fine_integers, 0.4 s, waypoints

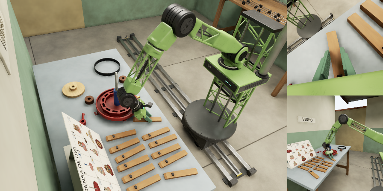R 794 158 809, -57 24 -78, 40 92 0, 29. Base. Camera 1268 846 1819, -37 -61 -70, -89 45 7
79353,15785,80862,-5064,-24277,-1700,2858,0,0,0

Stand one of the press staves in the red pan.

79616,14929,85897,-3153,-25674,-2546,1518,0,0,0
